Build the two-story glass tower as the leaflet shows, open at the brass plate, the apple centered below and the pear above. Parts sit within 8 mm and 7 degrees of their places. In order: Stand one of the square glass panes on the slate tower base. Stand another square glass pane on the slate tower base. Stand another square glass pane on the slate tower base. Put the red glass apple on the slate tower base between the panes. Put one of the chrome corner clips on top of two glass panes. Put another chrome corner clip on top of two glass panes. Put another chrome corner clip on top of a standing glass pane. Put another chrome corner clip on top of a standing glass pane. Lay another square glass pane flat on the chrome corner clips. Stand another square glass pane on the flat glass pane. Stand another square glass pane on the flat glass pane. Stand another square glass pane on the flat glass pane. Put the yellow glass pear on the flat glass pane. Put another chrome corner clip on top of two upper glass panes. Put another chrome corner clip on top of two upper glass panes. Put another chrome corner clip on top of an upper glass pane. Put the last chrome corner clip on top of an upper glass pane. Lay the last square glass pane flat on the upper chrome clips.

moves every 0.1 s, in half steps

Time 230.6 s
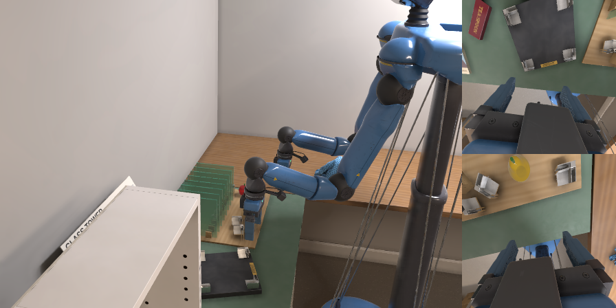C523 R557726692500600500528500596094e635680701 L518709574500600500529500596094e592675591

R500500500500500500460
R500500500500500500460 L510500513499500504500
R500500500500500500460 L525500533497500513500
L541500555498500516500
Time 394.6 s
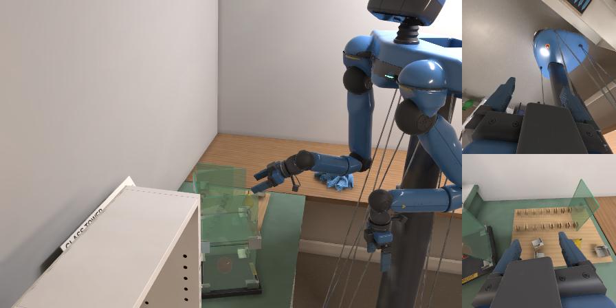C523 R522708656422557525520485597078e634691682 L624730564512599502487500599094e696667574

R506574583489522504500
R513574581488524503500
R520576582489526501500
R527576582490526500500
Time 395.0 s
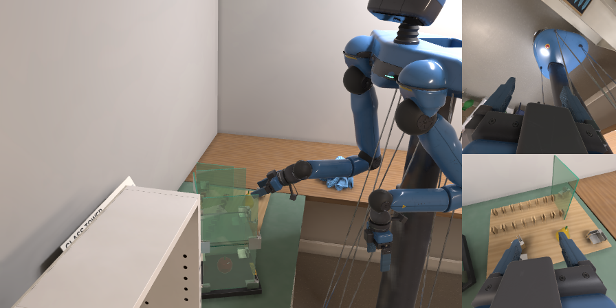C523 R526725674426558534537494593078e644688682 L624730564512599502487500599094e696666574

R531572577490526500500
R531566567490524500500
R525556555491520498500
R505544542494512498500
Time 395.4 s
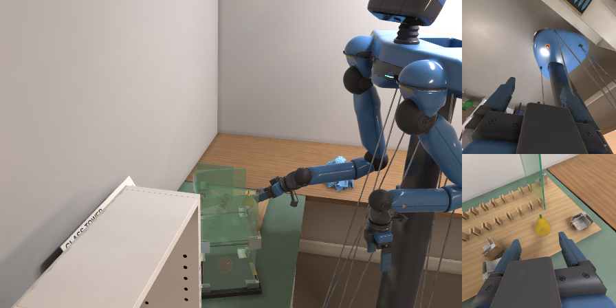C523 R532739688433561541552500586078e649687678 L624730564512599502487500599094e696666574

R485534529497506500500
R485518513
R495506503
hold
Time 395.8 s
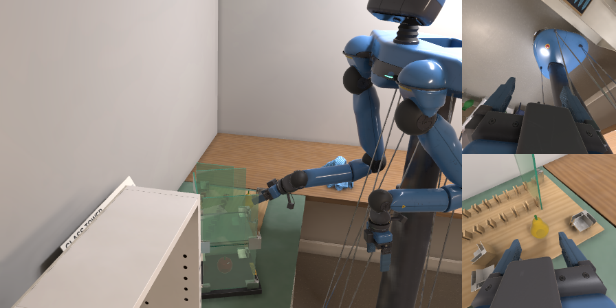C523 R530742691433561542553501585078e647688675 L623730564512599502487500599094e696666574

hold
R488512509
R472524516501500498500
R467528520
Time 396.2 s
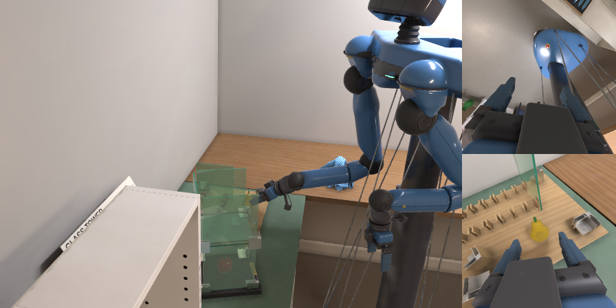C523 R526746694433561542553500585078e643689673 L624730564512599502487500599094e696667574

R467528520
R470528519
R472526516
R475524516
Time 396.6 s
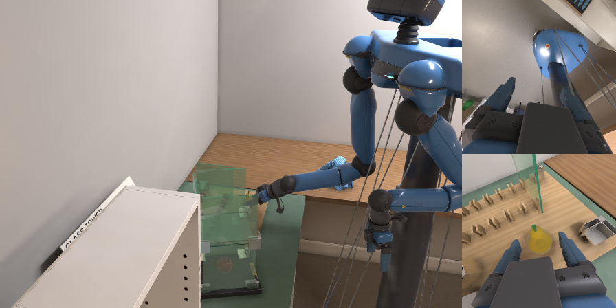C523 R519752698433561542553500585078e635691672 L624730564512599502487500599094e696666574

R478522516
R487512507
R496502502
R500500500
hold
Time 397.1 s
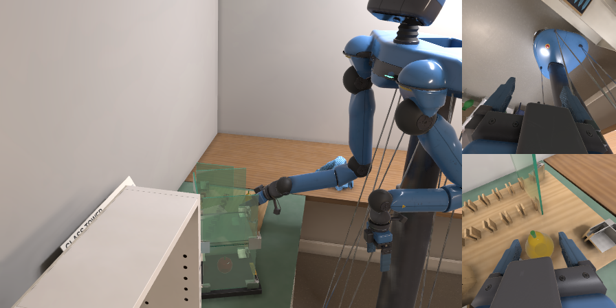C523 R517755699433562542553500585078e631692671 L624730564512599502487500599094e696666574

R500500500500500500460
R500500500500500500460
R500500500500500500460
hold
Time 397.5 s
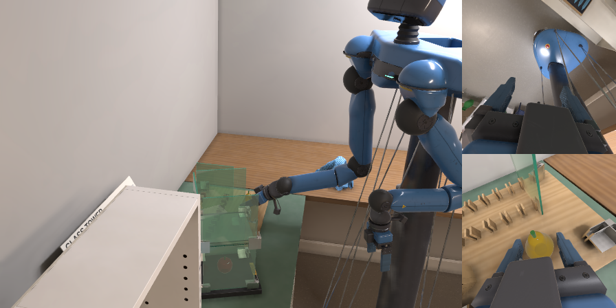C523 R517755699433561542553500585063e631692671 L624730564512599502487500599094e696667574

R500500500500500500460
R500500500500500500490
R500500500500500500490
R500500500500500500490
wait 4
R500474500
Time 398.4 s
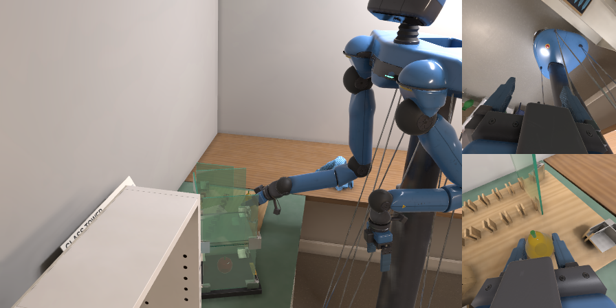C523 R517755699433561542553500585052e631692671 L624730564512599502487500599094e696667574

R500446500
R500428497
R497418490504500498500
R488412473511496496500
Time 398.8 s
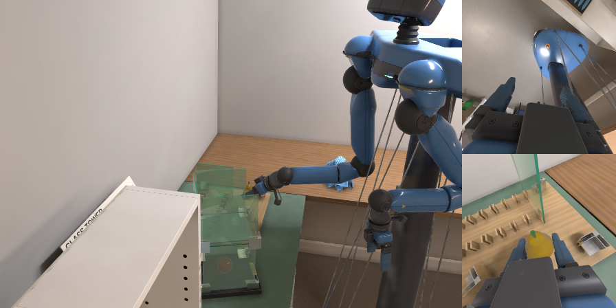C523 R517740699434562543553498585052e634691671 L624730564512599502487500599094e696667574

R479412456517492495500
R474410446517490498500
R470408441516488502500
R469408435513488505500
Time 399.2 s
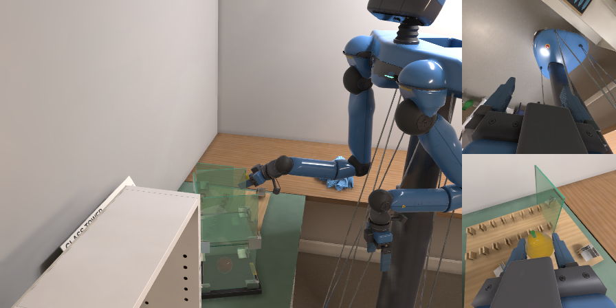C523 R512721687432558545547487588052e630692674 L624730564512599502487500599094e696667574

R472408432511488509500
R473410431507488511500
R476412427506488512500
R480412426506486512500
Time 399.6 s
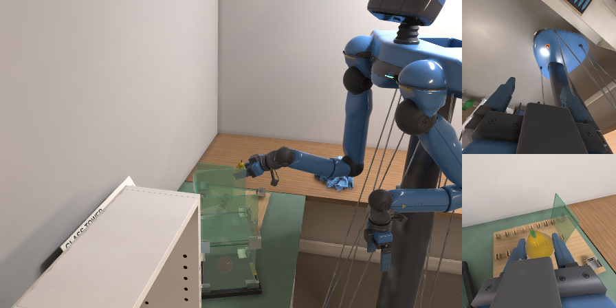C523 R506701672424550542540484590052e623692673 L624730564512599502487500599094e696667574

R482414425505486514500
R485414422500486516500
R489414420499486517500
R493416418498484516500
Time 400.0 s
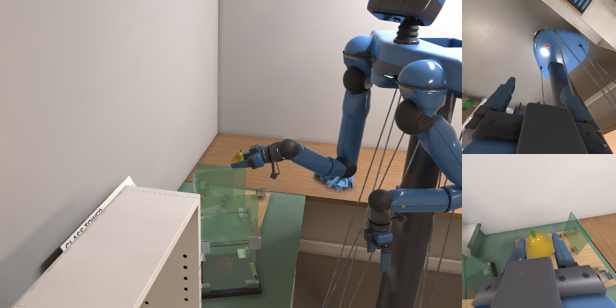C523 R502682655415540534531487594052e615692670 L624730564512599502487500599094e696667574

R494420417498484516500
R498420415496484515500
R502422413496482515500
R503426411496482515500
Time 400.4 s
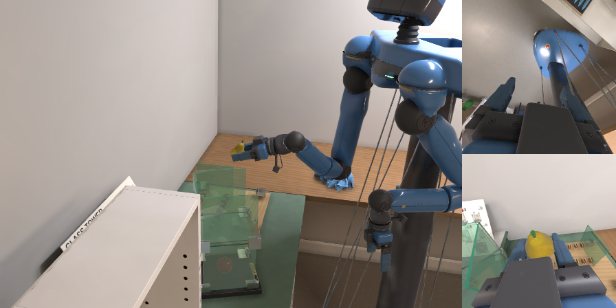C523 R501664636407531522520492598052e608691663 L624730564512599502487500599094e696667574

R506428408495482513500
R507434404493480512500
R508440399491478511500
R505454392494478508500
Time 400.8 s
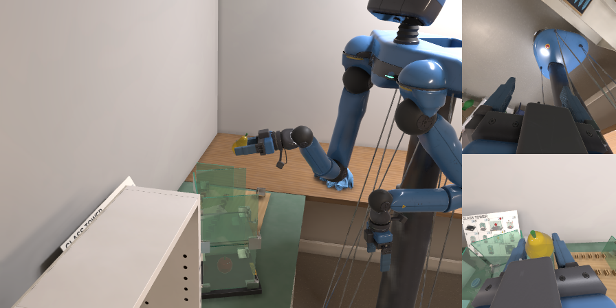C523 R502650614403523507506498600052e601689654 L624730564512599502487500599094e696667574

R502468390495478503500
R495494389497478498500
R487522393499478492500
R480554408500482484500
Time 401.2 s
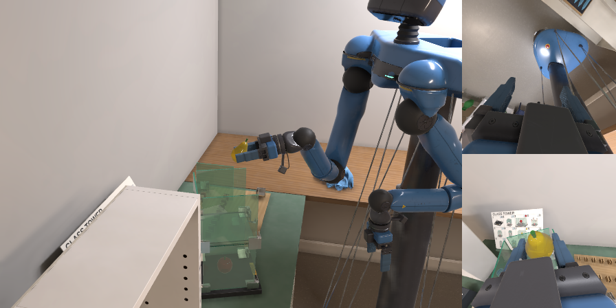C523 R501648589403524490490500600052e596685644 L624730564512599502487500599094e696667574

R474578429502486478500
R471598452504490475500
R473608473505494474500
R476614491507498472500
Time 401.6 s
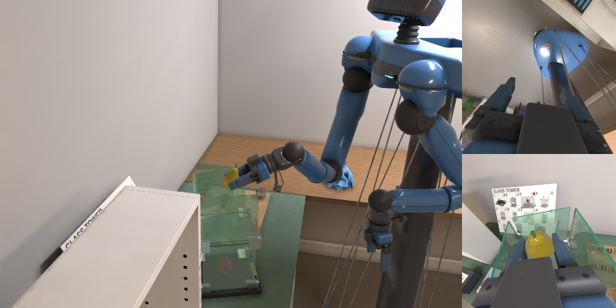C523 R495668577410541484483501598052e592683641 L624730563512599502487500599094e696666574

R482616504505502471500
R485614513505504471500
R490604515504504475500
R496582512504502485500
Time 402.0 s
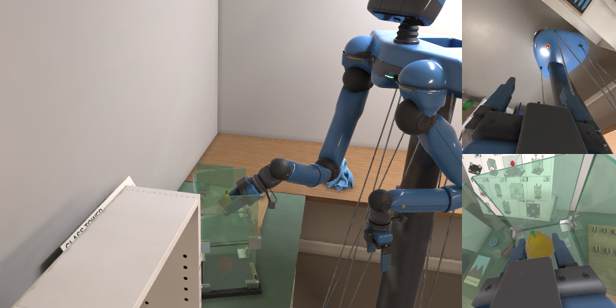C523 R491693579420559488485501599052e590683642 L624730564512599502487500599094e696666574

R501556506502500494500
R502528504
hold
hold
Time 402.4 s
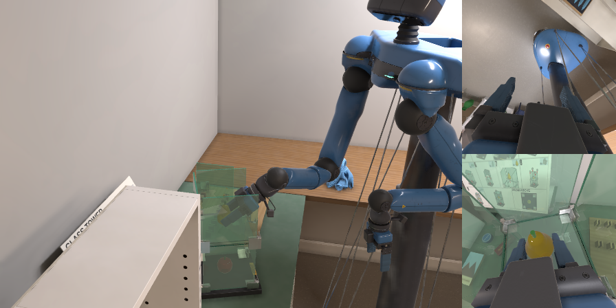C523 R491701580422562488485500599052e591683643 L624730564512599502487500599094e696666574

hold
hold
R502500501
R504504501
R504506501
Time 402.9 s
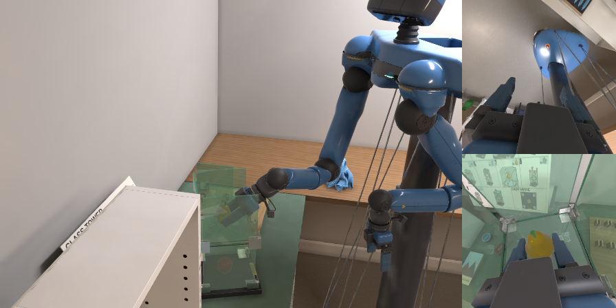C523 R491702580422562488485500599052e591684643 L624730564512599502487500599094e696667574

R503508500
R500508500
R500510500
R502508501
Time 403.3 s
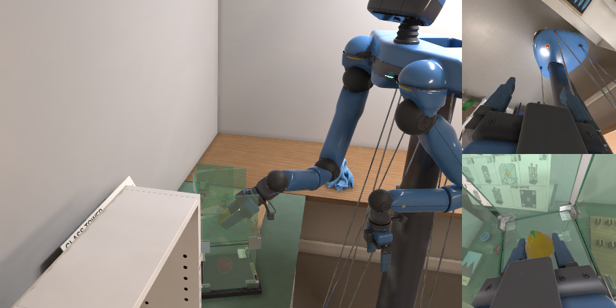C523 R491705580422562488485500599052e591684644 L624730564512599502487500599094e696667574

hold
hold
R500500500500500500526
hold
hold
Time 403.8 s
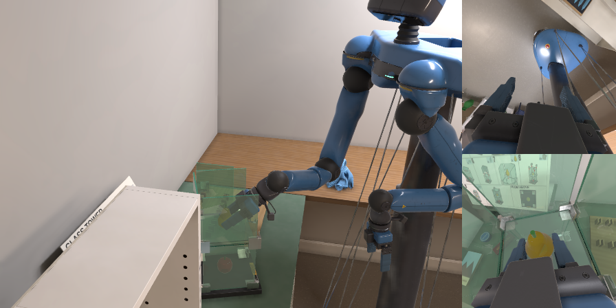C523 R492705580422561488485500599052e592684644 L624730564512599502487500599094e696667574

hold
hold
hold
hold
hold
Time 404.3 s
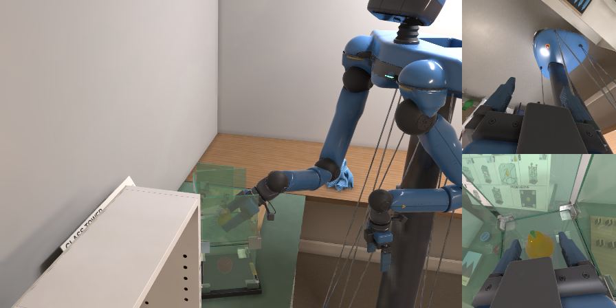C523 R491705580422561488485500599078e592684644 L624730564512599502487500599094e696667574

R518484504
R538468507
R557456509
R564450512
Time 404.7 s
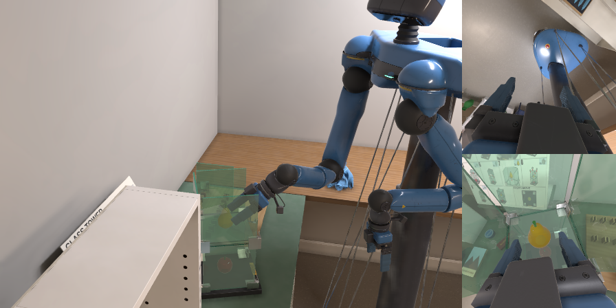C523 R501697581422561488485500599078e595686646 L624730564512599502487500599094e696667574

R555456510
R538470507
R519484502
hold
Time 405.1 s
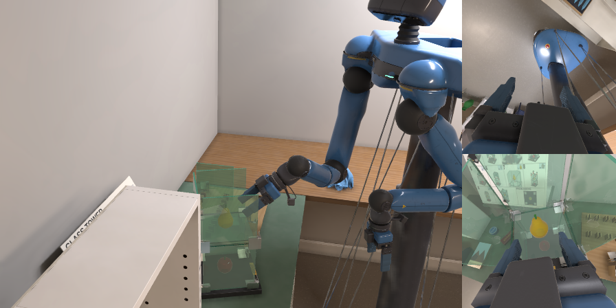C523 R508691583422561488485500599078e599687647 L624730564512599502487500599094e696667574

hold
R500500500
R505496504500500500460
R518484516509496502460
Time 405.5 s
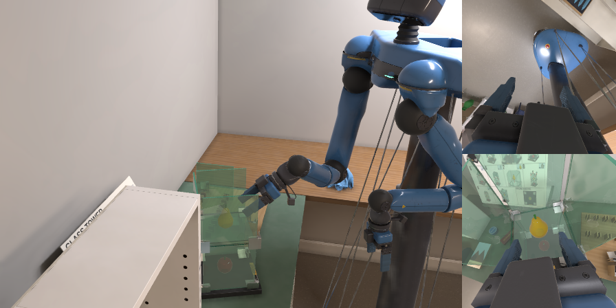C523 R509691583422561488485499599078e599687648 L624730564512599502487500599094e696667574

R534472532519492502460
R549462551530490501500
R557460567541486499460
R553474582551482494472
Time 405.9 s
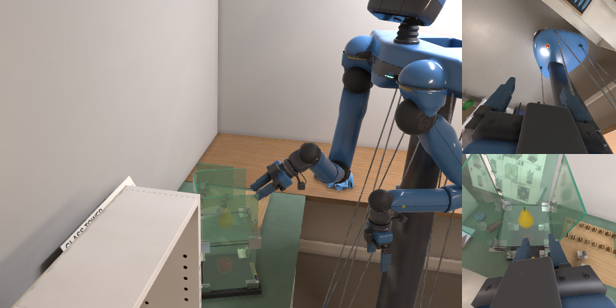C523 R520683595423564497474474593038e604689651 L624730564512599502487500599094e696667574

R541496590553480488500
R520520592553476481500
R501544587553474475500
R485564580546474470500
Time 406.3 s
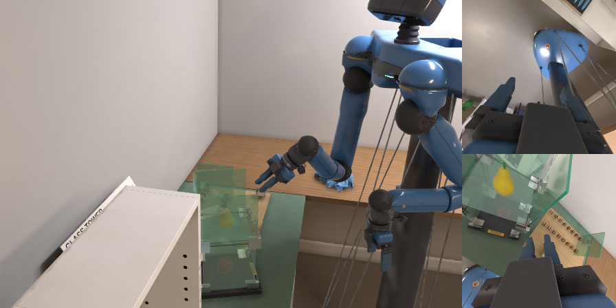C523 R524689615433574509452448570022e606691658 L624730564512599502487500599094e696667574

R478574574537474468500
R477580571530474468500
R478580567520476468500
R482582565512480469500
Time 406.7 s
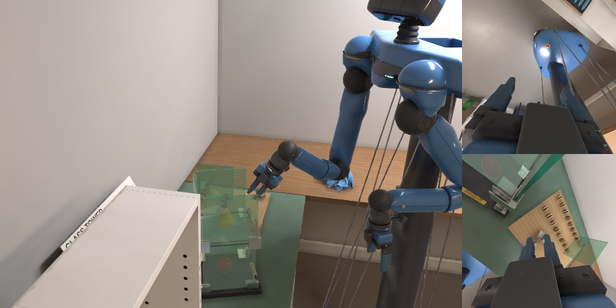C523 R519707630452586514427452548022e606691663 L624730564512599502487500599094e696666574

R488582567506480469500
R494582566499482469500
R501580567491484470500
R511576567482484471500
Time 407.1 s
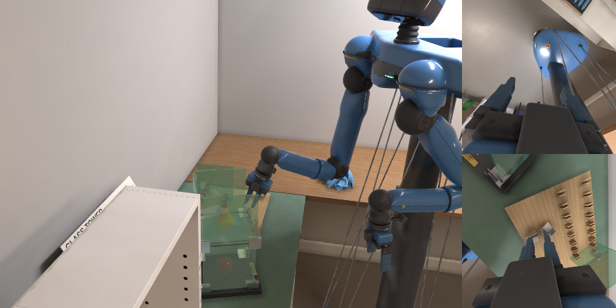C523 R518726645472596505412473538022e607692667 L624730564512599502487500599094e696666575

R519572566473484473500
R529560563462486478500
R535542556455488485500
R534524542459490494500
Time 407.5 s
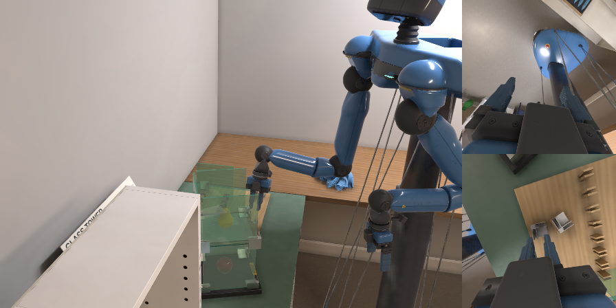C523 R525738659487595473406496533022e611692672 L624730564512599502487500599094e696666575

R526512523468494498500
R513520503481498498500
R502530491493498499500
R497520490
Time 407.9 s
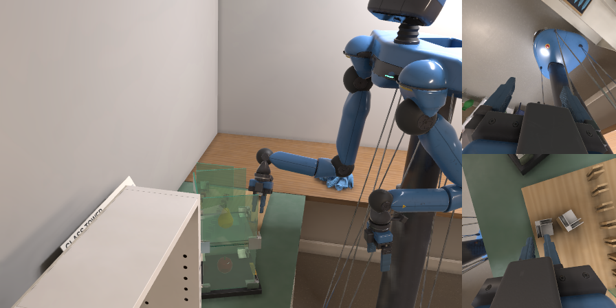C523 R527742659488591461405501530022e613692672 L624730564512599502487500599094e696667574

R498506496500500500500
hold
hold
R498516493
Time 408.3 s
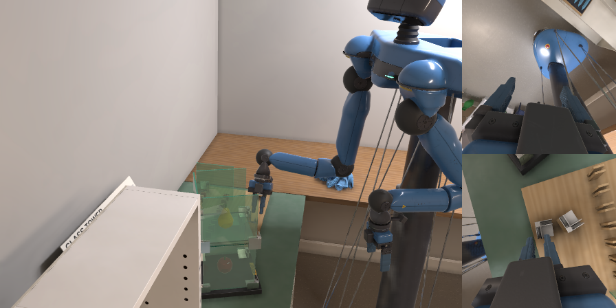C523 R527743659488591461405501530022e613692672 L624730564512599502487500599094e696667574

R494532485
R492536484500500503500
R495532486
R499518492500500500500
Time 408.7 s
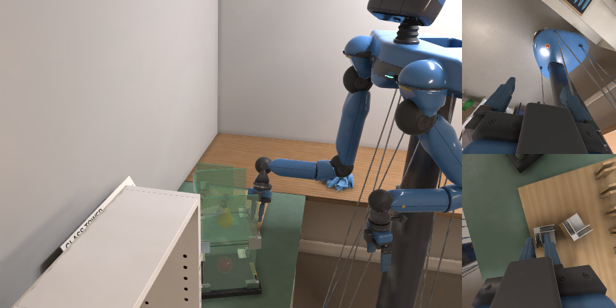C523 R526751655487591461405500530022e613692672 L624730564512599502487500599094e696667574

hold
hold
R502500501
R500500500500500500478
R500500500
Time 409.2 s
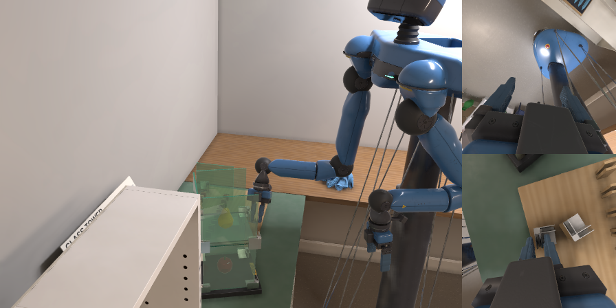C523 R526751655488591461405500530021e613692672 L624730564512599502487500599094e696667574

hold
hold
hold
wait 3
R500474500
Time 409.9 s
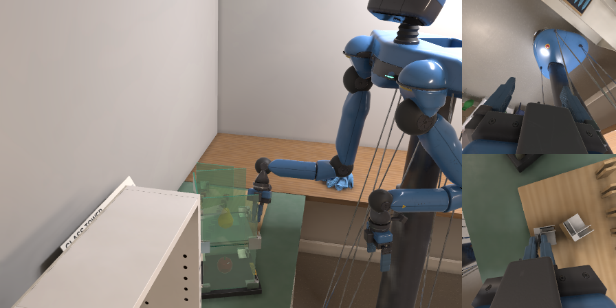C523 R526751655487591461405500530010e613692672 L624730564512599502487500599094e696667574

R500448500
R496434499
R488428493500500503500
R467428484502500507500
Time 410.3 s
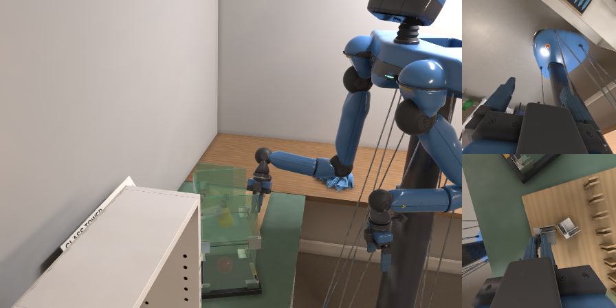C523 R525737655486591462405499530010e612692672 L624730564512599502487500599094e696667574

R447432476504502511500
R434430471506504512500
R428426466505504514500
R426424465505506514500
